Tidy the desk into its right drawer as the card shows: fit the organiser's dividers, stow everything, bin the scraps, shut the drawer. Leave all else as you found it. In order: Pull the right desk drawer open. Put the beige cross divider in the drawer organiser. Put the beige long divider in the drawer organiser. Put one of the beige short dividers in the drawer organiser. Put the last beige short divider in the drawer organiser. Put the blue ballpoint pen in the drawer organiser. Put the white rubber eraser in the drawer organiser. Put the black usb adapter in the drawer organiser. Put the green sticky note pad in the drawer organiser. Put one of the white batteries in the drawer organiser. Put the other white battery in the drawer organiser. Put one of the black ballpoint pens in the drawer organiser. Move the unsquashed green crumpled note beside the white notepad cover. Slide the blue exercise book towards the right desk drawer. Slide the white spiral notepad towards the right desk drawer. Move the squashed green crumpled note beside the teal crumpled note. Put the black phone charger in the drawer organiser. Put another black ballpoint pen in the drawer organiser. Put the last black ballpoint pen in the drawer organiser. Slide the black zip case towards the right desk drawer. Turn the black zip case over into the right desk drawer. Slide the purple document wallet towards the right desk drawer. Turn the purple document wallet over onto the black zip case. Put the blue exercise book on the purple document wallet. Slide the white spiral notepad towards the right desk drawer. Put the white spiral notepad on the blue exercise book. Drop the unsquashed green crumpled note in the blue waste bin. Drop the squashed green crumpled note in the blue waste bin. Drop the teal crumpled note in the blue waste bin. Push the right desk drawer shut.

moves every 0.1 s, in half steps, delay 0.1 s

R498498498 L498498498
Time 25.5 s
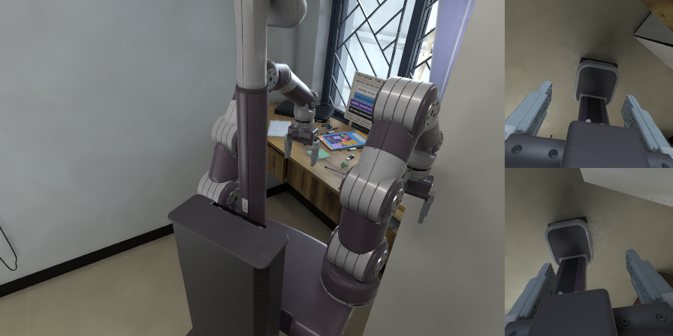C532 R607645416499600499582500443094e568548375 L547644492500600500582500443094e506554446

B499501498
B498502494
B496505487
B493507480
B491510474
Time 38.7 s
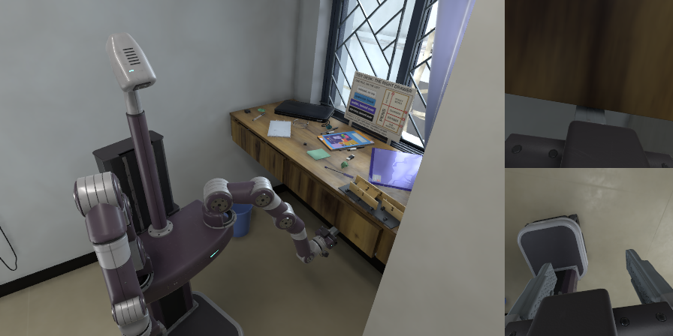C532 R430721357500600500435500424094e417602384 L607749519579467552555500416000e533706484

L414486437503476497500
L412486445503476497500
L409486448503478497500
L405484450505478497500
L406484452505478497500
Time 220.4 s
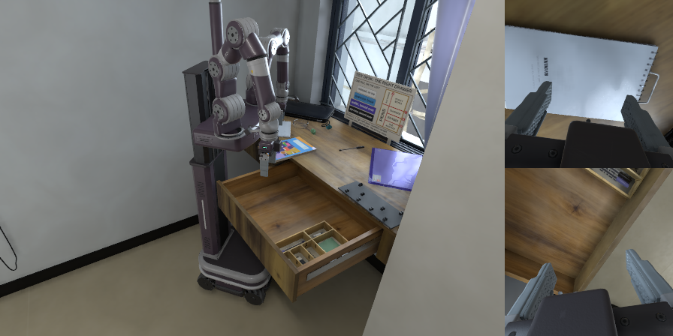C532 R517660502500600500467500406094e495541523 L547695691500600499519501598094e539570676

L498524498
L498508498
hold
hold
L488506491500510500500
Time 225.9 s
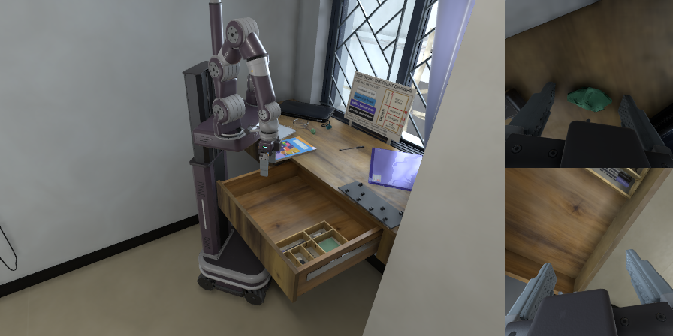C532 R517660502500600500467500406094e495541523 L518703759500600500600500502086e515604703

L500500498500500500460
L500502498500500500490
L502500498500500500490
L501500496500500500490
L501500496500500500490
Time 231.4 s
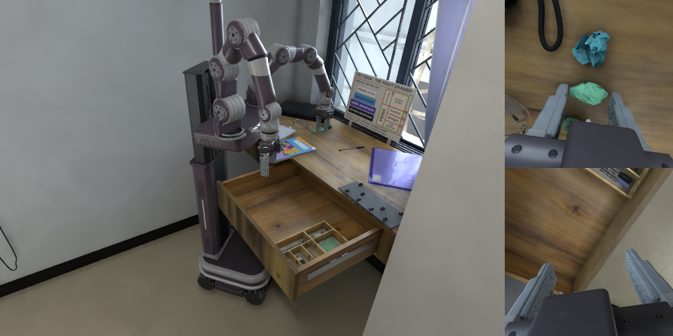C532 R517660502500600500467500406094e495541523 L608697675500600500550500414055e570584656

L424452544
L400474561500498502500
L387490571500498502513
L383494574
L381494571502498502500
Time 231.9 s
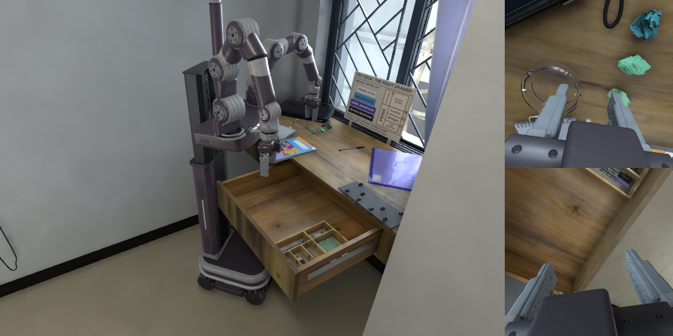C532 R517660502500600500467500406094e495541523 L589687687501600500551499414057e557572663

L381494571502496502500e429492539
Re502498498 L381494571e456500521
L383496572
L383494574500498500500
L381498571500496500500
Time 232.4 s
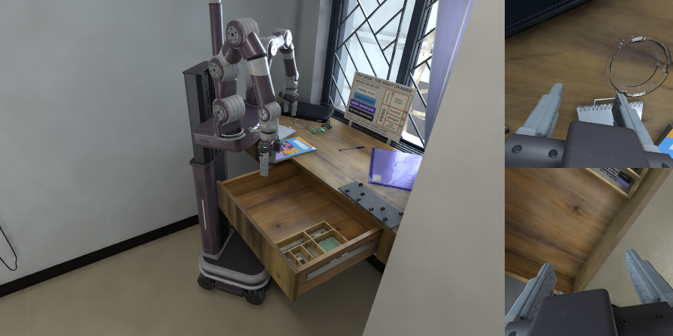C532 R517660502500600500467500406094e495540523 L559685707501600500552500415068e539570674

L383496572
L381496573502498502500
L381496573
L381496573502498502500
L383498572
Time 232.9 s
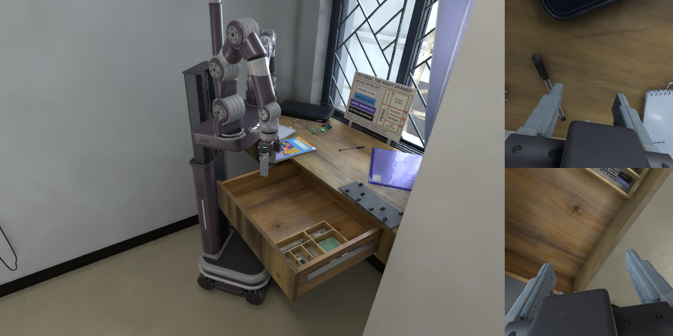C532 R517660502500600500467500406094e495540523 L528685726501600499554499416068e520572685

L384498570502498502500
L381496573503498503500
L383496572503498503500
L407498555502498502500
L453498526
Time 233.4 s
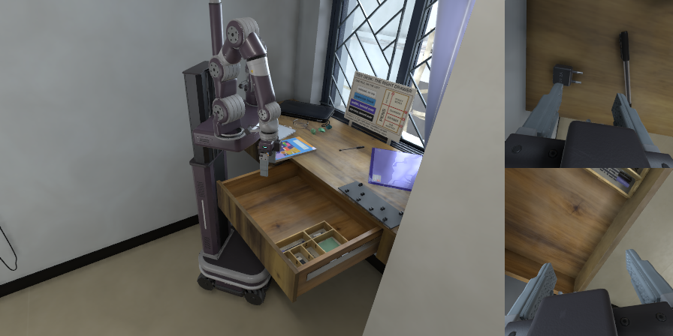C532 R517660502500600500467500406094e495540523 L498684745501600499555499417068e503581694

hold
L500496500
hold
L504512501
L513540507
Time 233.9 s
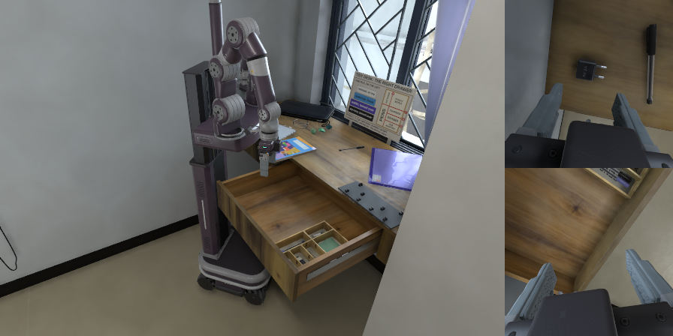C532 R517660502500600500467500406094e495540523 L492684749500600500556500417068e500584695

L517556508
L513556505502500500500
L508550502
L505542497
L501532496
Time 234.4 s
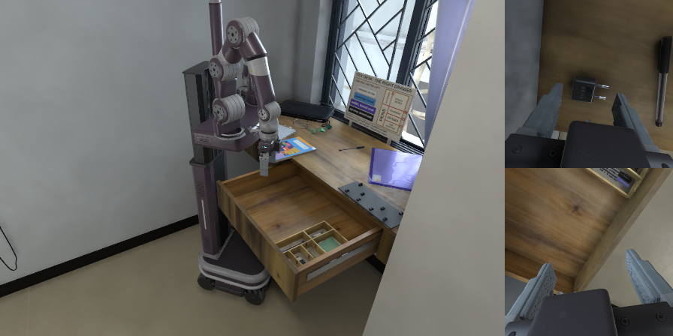C532 R517660503500600500467500406094e495540523 L494697751500600500556500417068e501594699

L500520498
L500508498
hold
hold
L500498498
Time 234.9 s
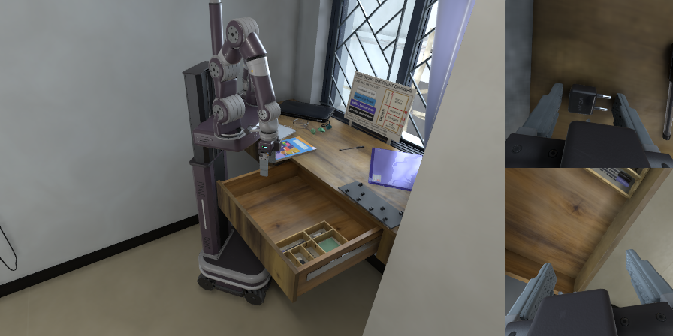C532 R517660502500600500467500406094e495540523 L495702751500600500556500417068e501598700

L500498498500500500460
L500498498500500500460
L500498498500500500460
L500498498500500500490
L500498498500500500490
L500498498500500500490
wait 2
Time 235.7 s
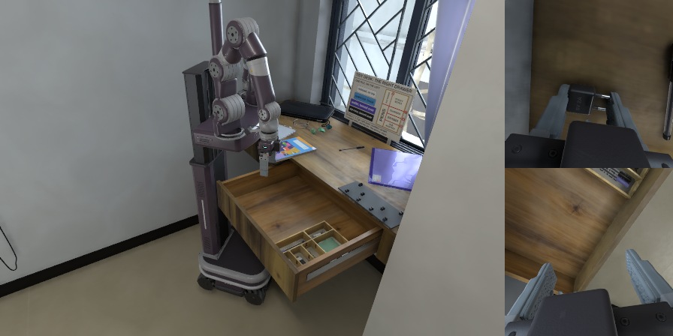C532 R517660502500600500467500406094e495540523 L495702751500600500556500417051e501598700

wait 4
L503498495
hold
hold
hold
L500470498
L500440498
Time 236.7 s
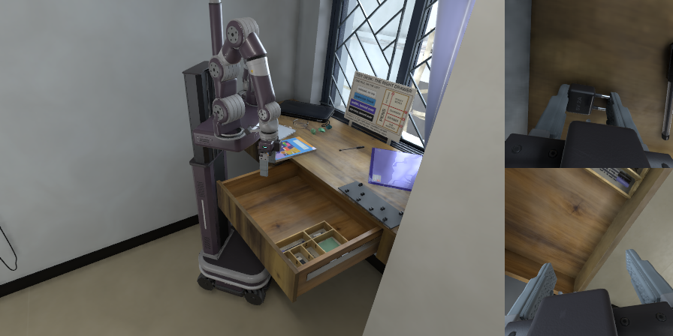C532 R517660502500600500467500406094e495540523 L495702750500600500556500417051e502598700

L500420498
L501426496
L500452498
L500480498
hold
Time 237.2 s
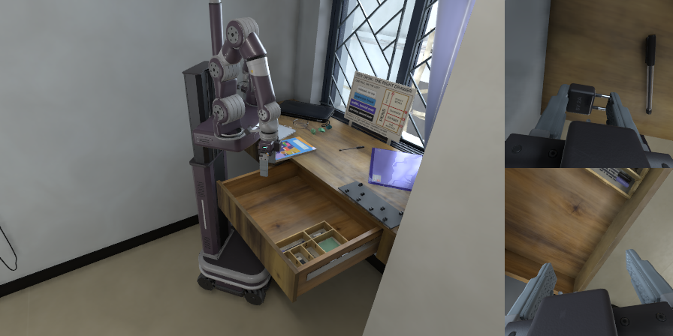C532 R517660502500600500467500406094e495540523 L495687750500600500556500417051e502586696

hold
L500498498
B501498494
B501495483
B502492470
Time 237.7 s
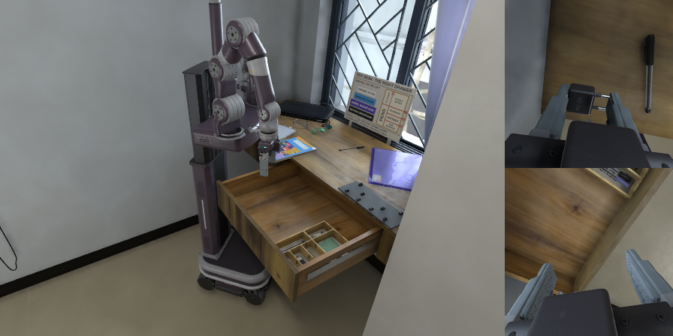C532 R516660502500600500467500406094e495540523 L496687750500600500555500417051e503586696

B503489458
B504486448
B505484439
B505481431
B505479424
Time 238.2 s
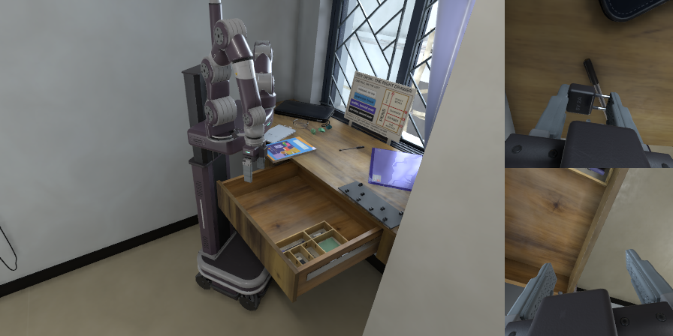C532 R501660491500600500452500412094e483540515 L521687739500600500541500409051e519586685

B505479423
B505479422
B505479422
B505480426
B505481430
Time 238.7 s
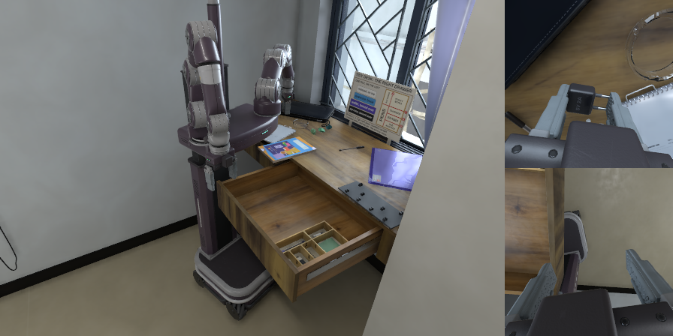C532 R471660478500600500429500429094e461540506 L560687710500600500514500401051e543586659

B505483437
B504486446
B503489457
B502492469
B502495481
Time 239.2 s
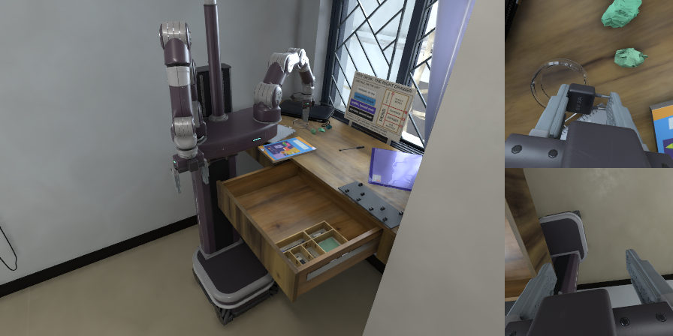C532 R447660474500600500416500446094e443540504 L584687681500600500492500400051e556586635

hold
hold
hold
hold
hold
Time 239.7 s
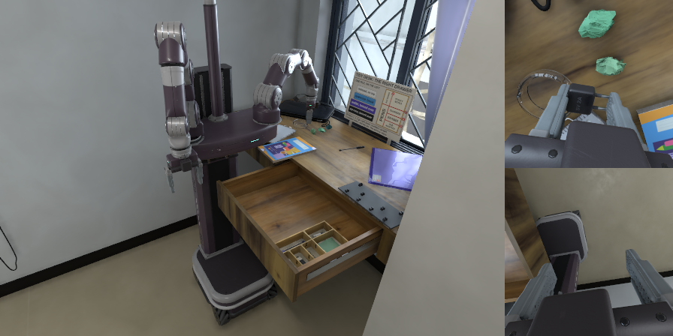C532 R443660474500600500414500449094e440540504 L587687677500600500489500401051e557586631

hold
L523496446500516500500
L547498394500530500500
L558496370500538500500
L557496367500538500500
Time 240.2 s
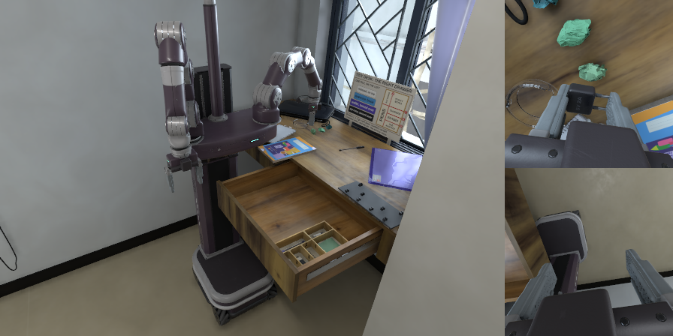C532 R443660474500600499414500449094e440540504 L591687667500600500479500402051e561582626

L556496371498538500500
L556496371498540500500
L556496371498540500500
L552498370498540500500
L551498368498542500500
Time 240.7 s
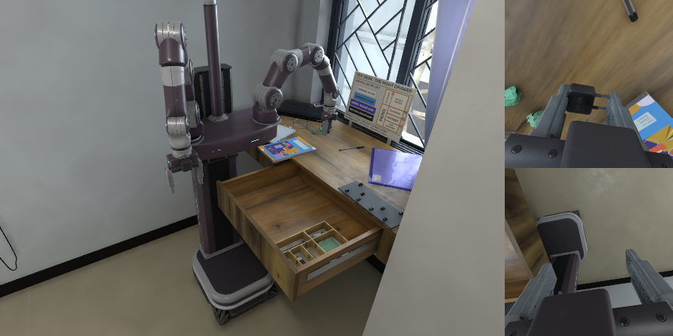C532 R443660474500600500414500449094e440540504 L607687633500600501446500416051e570576607

L545498367498542500500
L545498367498544498500
L543498366498544500500
L535498366498544500500
L527498363498546500500
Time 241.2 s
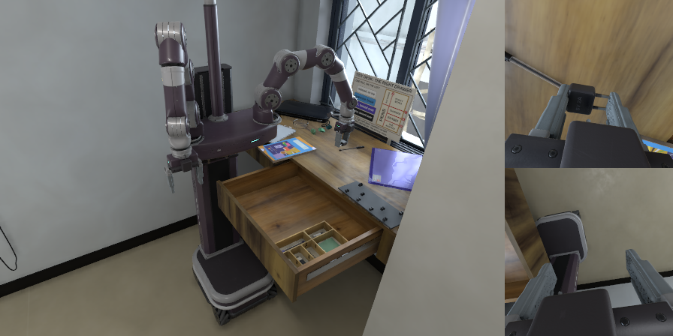C532 R443660473500600500414500449094e440540504 L619687598499600501418500442051e578575587

L511496361496546499500
L498496358496544499500
L487498360498544500500
L483498361498544500500
L476498361498544500500
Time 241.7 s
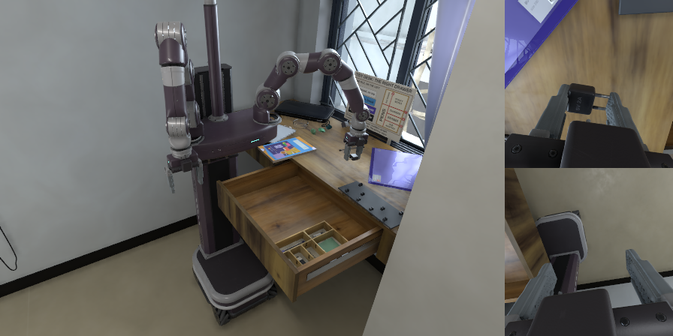C532 R443660473500600500414500449094e440540504 L622687562500600501402500479051e579574566

L467498365498544500500
L454498370498546500500
L439498373496546501500
L430496377496544501500
L427496381498544502500
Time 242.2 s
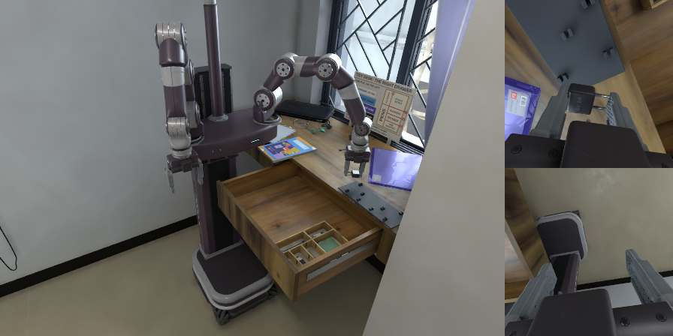C532 R443660473500600500414500449094e440540504 L612687527500600501402500520051e573575545

L426498383498544500500
L424498382498544500500
L420498383498542502500
L418498383498540502500
L417498387498538502500
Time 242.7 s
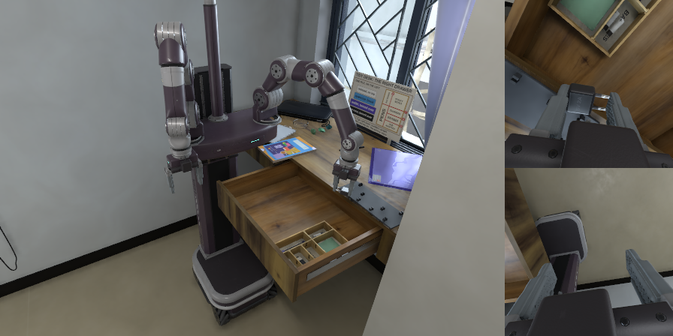C532 R443660473500600500414500449094e440540504 L592687496501600501417500555051e562576527

L417498387498538502500
L415500386498538502500
L418506391498538502500
L432530411498530500500
L452558434498522500500
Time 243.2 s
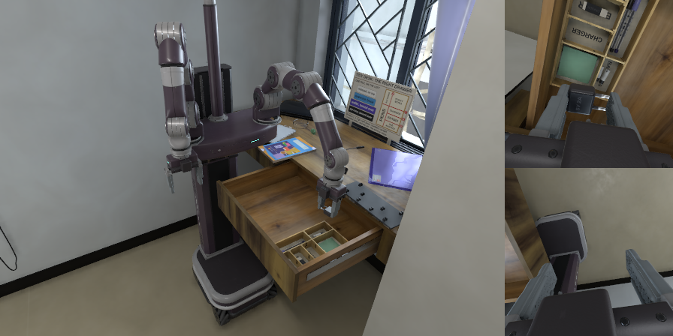C532 R443660473500600500414500449094e440540504 L571688467500600501440499580051e548583511

L472580463498514502500
L491586488496506501500
L498592500
L500592502
L500592502
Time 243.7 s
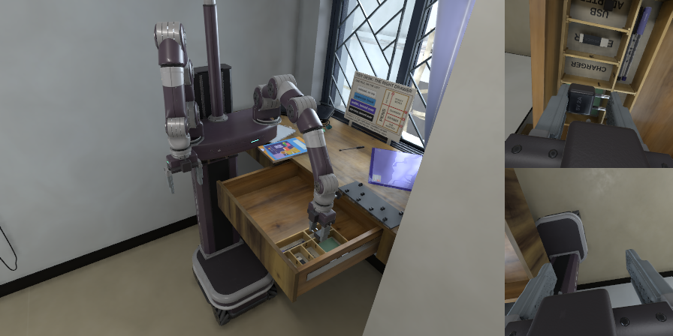C532 R443660473500600500414500449094e440540504 L564708457500600501449499586051e546602503

L502584500
L502552500
hold
L500500502
hold
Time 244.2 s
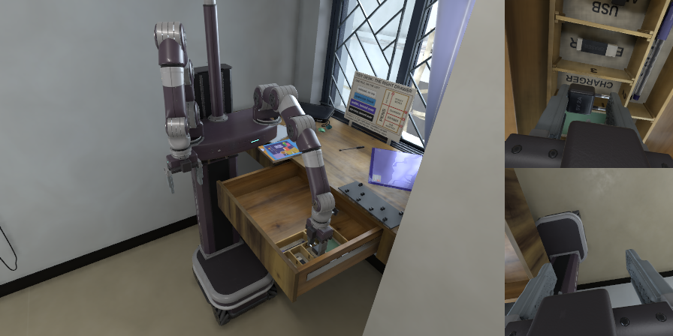C532 R443660473500600500414500449094e440540504 L564724457500600500449500586051e546617502

hold
hold
L502498502
hold
L502498502
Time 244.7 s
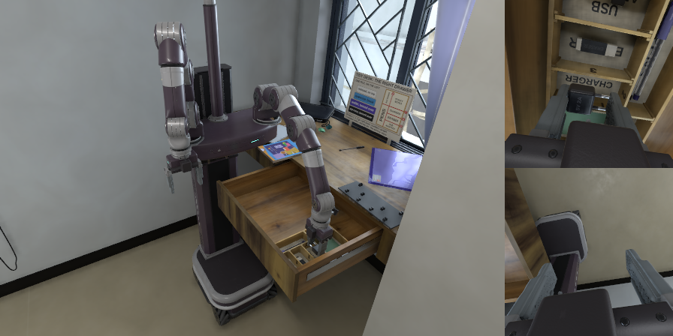C532 R443660473500600500414500449094e440540504 L564725457500600500449500586051e546617502

hold
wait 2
L499516504
L499534504
L499542504
L502540500
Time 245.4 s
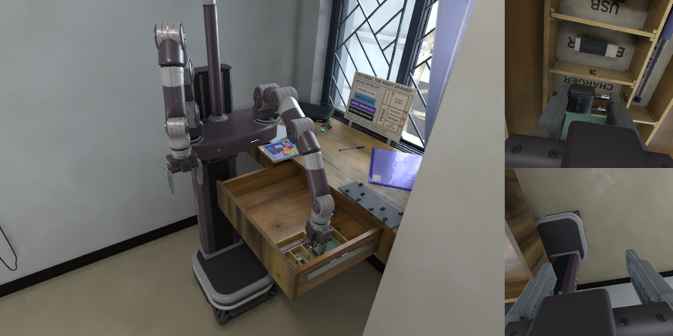C532 R443660473500600500414500449094e440540504 L564728458500600500449500586051e546621502

L500536502
L500528502
L499514504
L500504502
hold
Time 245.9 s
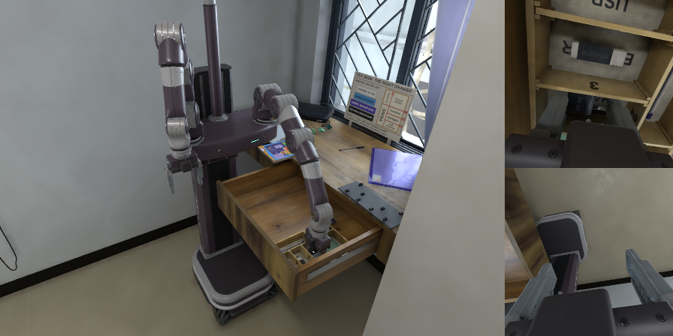C532 R443660473500600500414500449094e440540504 L564737458500600500449500586051e546630503

hold
L500500502500500500512
hold
L500498502
hold
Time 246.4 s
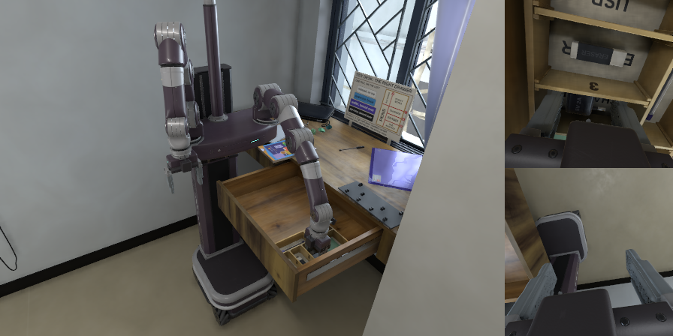C532 R443660473500600500414500449094e440540504 L564737458500600500449500586063e546630503

L500490502
L500460502
L500424500
L500406500
L500402502502500500500
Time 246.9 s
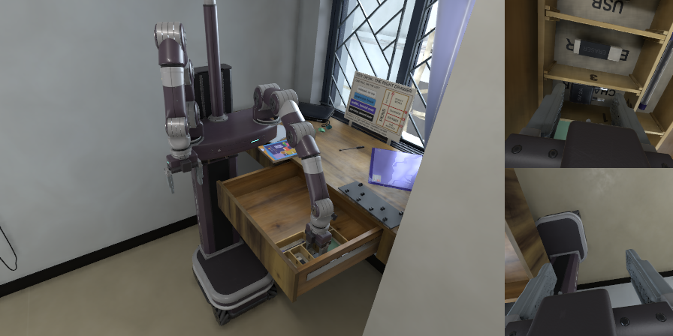C532 R443660473500600500414500449094e440540504 L564729457500600499449501586063e546621502

L500398502
L499398504
L502394502
L504396509502496500500
L520406531502484500500
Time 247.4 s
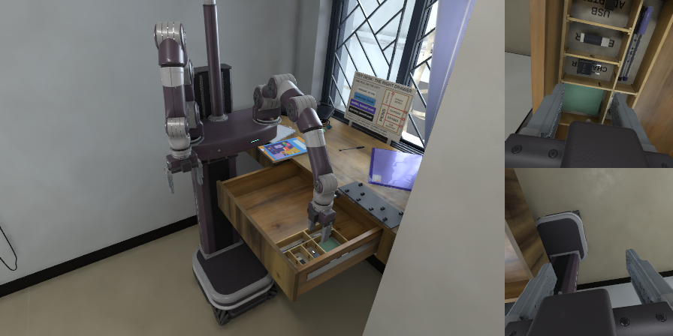C532 R443660473500600500414500449094e440540504 L564703458500600500449501586063e545597504

L540422560502470500500
L559452591502454500500
L573478613502442500531
Re500500498 L577494620502438500500e546472566
L577496620502436500500
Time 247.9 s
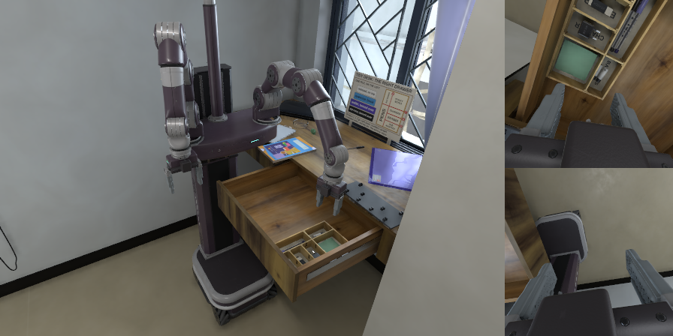C532 R443660473500600500414500449094e440540504 L576686475500600500425501566065e552578516

L579496623502436500500
L577496622502436500500
L574498626502432498500
L570498627502430498500
L565496630502430498500
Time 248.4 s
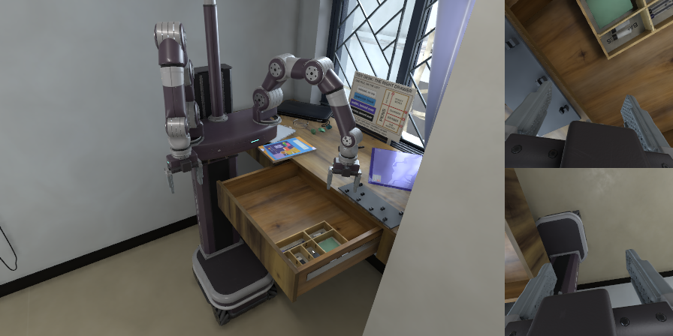C532 R443660473500600500414500449094e440540503 L596686506500600499401500513094e564573534

L562496633502426498500
L558496632502424498500
L556496632502426500500
L554496633502426500500
L551496637502426498500
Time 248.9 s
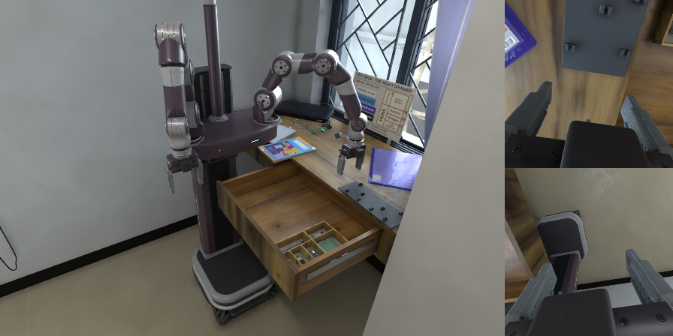C532 R443660473500600500414500449094e440540503 L612685540500600499413499450094e574572554

L543496637502430498500
L538496640502430498500
L531496641504432499500
L527496642504434499500
L525496643502432500500
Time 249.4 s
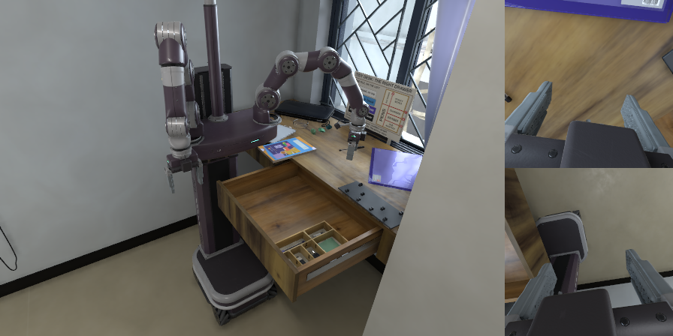C532 R443660473500600500414500449094e440540503 L624685575500600499461499408094e579574574

L525496641502434500500
L525496641502434498500
L524498631502438498500
L513498585502460498500
L503498533
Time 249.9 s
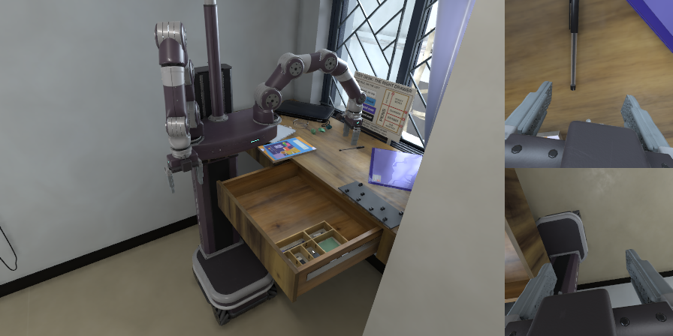C532 R443660474500600500414500449094e440540503 L631684612500600499519499402094e582581595

hold
L498498500502500500500
hold
hold
L514524503500500500460
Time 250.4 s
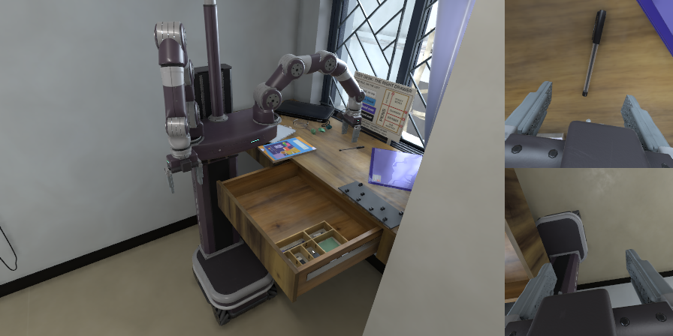C532 R443660473500600500414500449094e440540503 L631684616500600500526500403094e582582597

L527548506500502500460
L533560510500502500460
L531558509500502498476
L517550506
L506540501
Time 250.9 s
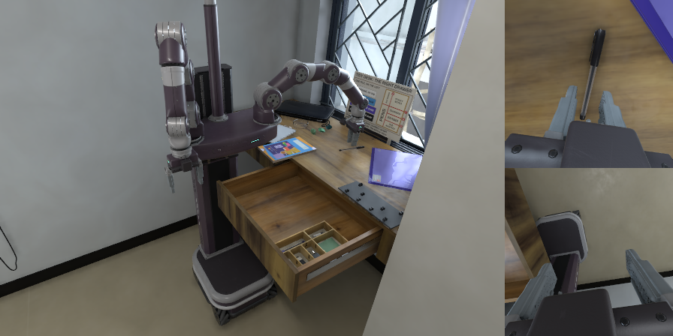C532 R444660474500600500414500449094e440540503 L638696618499600500524500403031e588595599

L498526500
L498514500
hold
hold
L498498500
